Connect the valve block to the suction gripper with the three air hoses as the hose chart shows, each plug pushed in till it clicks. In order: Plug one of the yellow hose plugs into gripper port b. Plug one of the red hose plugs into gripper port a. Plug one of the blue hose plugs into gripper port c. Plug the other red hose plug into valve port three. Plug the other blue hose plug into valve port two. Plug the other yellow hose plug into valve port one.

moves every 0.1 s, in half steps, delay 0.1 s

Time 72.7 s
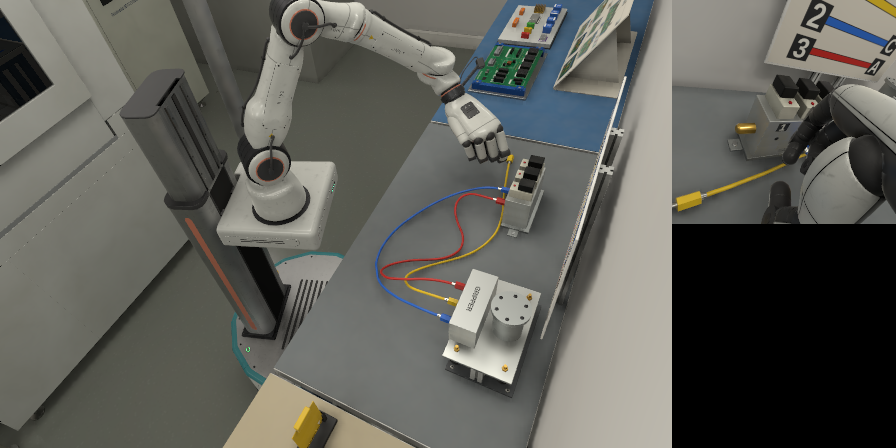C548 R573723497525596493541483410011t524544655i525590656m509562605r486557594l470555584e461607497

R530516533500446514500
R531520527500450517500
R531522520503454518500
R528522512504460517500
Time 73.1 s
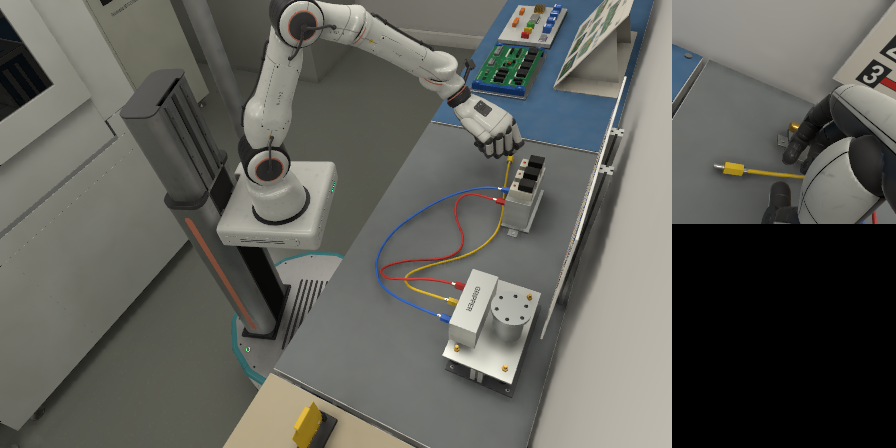C548 R579729506513599501578491438011t524544655i525590656m509562605r486557594l470555584e464607494

R525520505503468515500
R516514499501480509500
R509508496502490503500
R505502494
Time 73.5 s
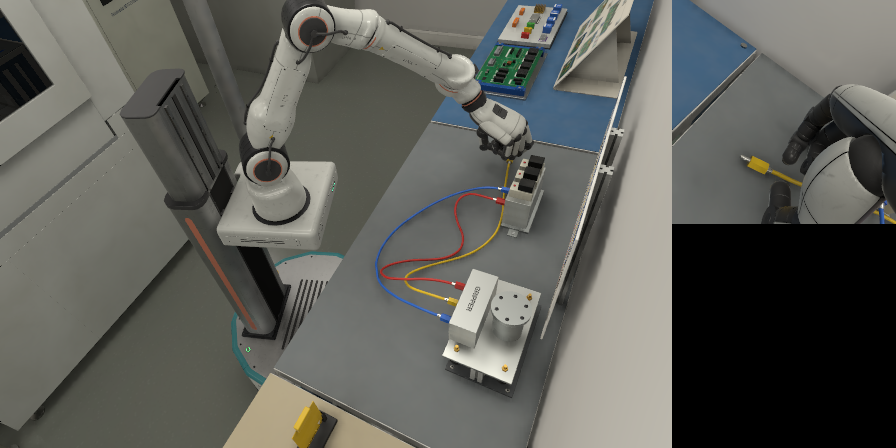C548 R583734508502600504589500455011t524544655i525590656m509562605r486557594l470555584e468610493

hold
R498498497
hold
hold
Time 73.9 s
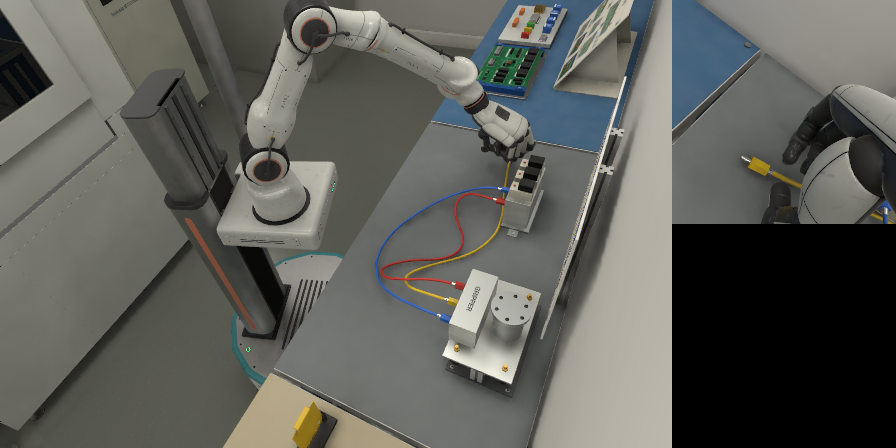C548 R584734507502600505590500456011t524544655i525590656m509562605r486557594l470555584e468610493

hold
R507508500500496500500
R516518501500492500500
R521530502500490500500
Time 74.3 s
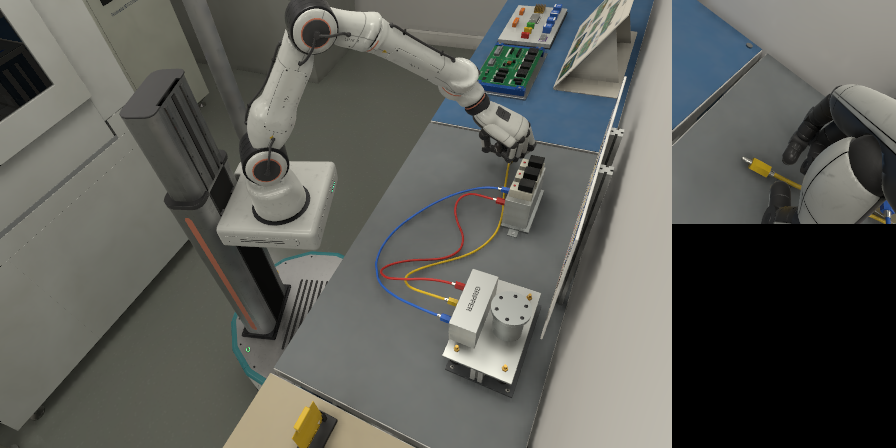C548 R586736508502600505591500458011t524544655i525590656m509562605r486557594l470555584e471611493

R519532504501492497500
R511526502
R503514501
R500508500500500500500
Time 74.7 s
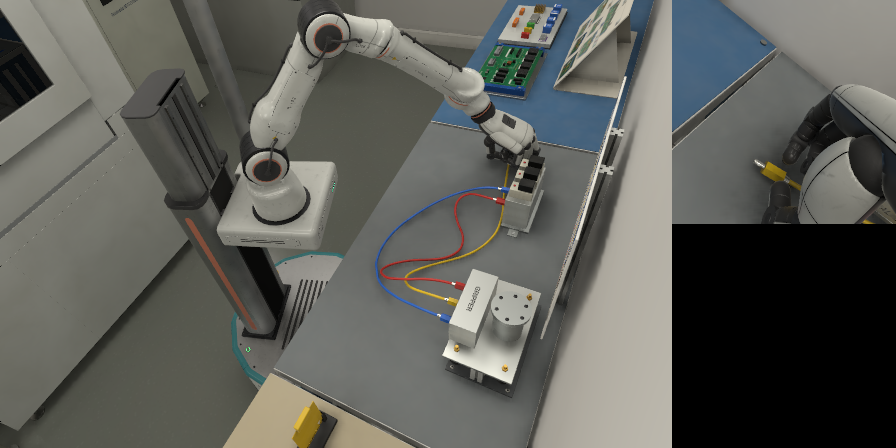C548 R589742508502600505592500462011t524544655i525590656m509562605r486557594l470555584e475614494

R498508501
hold
R497500499
hold
